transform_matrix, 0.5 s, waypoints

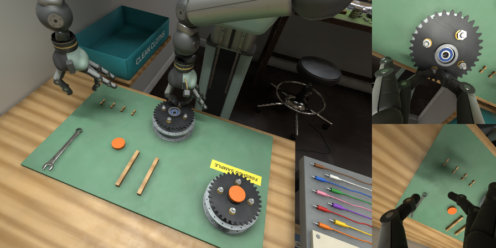R 466 -390 145, -1 0 -100, -64 77 0, 58, tips 0 -39 145, 23 103 129, 0 37 146, -23 101 131. L 342 -91 101, 0 0 -100, 40 -91 0, 2, tips 0 11 142, 23 -88 141, 0 -8 143, -23 -91 139. Base. Camera 869 65 626, -64 -15 -76, -34 94 10
right matrix: -0.767 -0.642 -0.006 0.466 -0.642 0.767 0.001 -0.390 0.003 0.005 -1.000 0.145; gripper: 0.058; thumb: 0.000 -0.039 0.145; index: 0.023 0.103 0.129; middle: 0.000 0.037 0.146; ring: -0.023 0.101 0.131
left matrix: 0.915 0.404 -0.002 0.342 0.404 -0.915 0.003 -0.091 0.000 -0.003 -1.000 0.101; gripper: 0.002; thumb: 0.000 0.011 0.142; index: 0.023 -0.088 0.141; middle: 0.000 -0.008 0.143; ring: -0.023 -0.091 0.139
base: 0.000 0.000 0.000

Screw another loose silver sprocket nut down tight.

right matrix: -0.768 -0.640 -0.004 0.466 -0.640 0.768 -0.004 -0.390 0.005 0.000 -1.000 0.145; thumb: 0.000 -0.038 0.145; middle: 0.000 0.037 0.147; ring: -0.023 0.103 0.129
left matrix: 0.976 -0.219 -0.003 0.343 -0.219 -0.976 0.009 -0.089 -0.005 -0.008 -1.000 0.095; gripper: 0.000; thumb: 0.000 -0.006 0.133; index: 0.023 -0.091 0.139; middle: 0.000 0.018 0.127
